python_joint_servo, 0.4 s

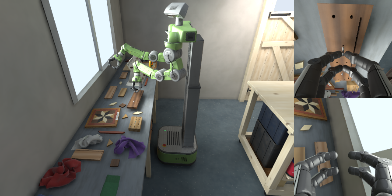R joints 5 5 80 28 65 -91 25, 702 -100 1103, 55 55 -63, 81 -19 55, 20, tips 19 -18 131, 18 18 131, -18 18 130, -18 -18 131. L joints -36 -20 81 40 39 -146 84, 424 49 908, 2 37 -93, -100 7 0, 4, tips 19 10 146, 18 -10 146, -18 -7 146, -18 5 146. Torso joints 741. Base. Camera 114 1541 1729, 12 -85 -51, -99 -11 -5
right.servo_j([0.084, 0.088, 1.388, 0.483, 1.131, -1.593, 0.441])
right.gripper.move(0.020)
right.move_thumb(0.019, -0.018, 0.131)
right.move_index(0.018, 0.018, 0.131)
right.move_middle(-0.018, 0.018, 0.130)
right.move_ring(-0.018, -0.018, 0.131)
left.servo_j([-0.624, -0.346, 1.408, 0.701, 0.673, -2.548, 1.473])
left.gripper.move(0.004)
left.move_thumb(0.019, 0.010, 0.146)
left.move_index(0.018, -0.010, 0.146)
left.move_middle(-0.018, -0.007, 0.146)
left.move_ring(-0.018, 0.005, 0.146)
torso.move(0.741)
base.move(0.000, 0.000, 0.000)

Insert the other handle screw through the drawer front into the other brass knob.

right.servo_j([0.084, 0.090, 1.387, 0.482, 1.131, -1.593, 0.441])
right.move_ring(-0.018, -0.018, 0.130)
left.servo_j([-0.625, -0.342, 1.393, 0.705, 0.663, -2.532, 1.465])
left.gripper.move(0.000)
left.move_thumb(0.019, 0.007, 0.144)
left.move_index(0.018, -0.004, 0.143)
left.move_middle(-0.018, -0.001, 0.144)
left.move_ring(-0.018, 0.000, 0.144)
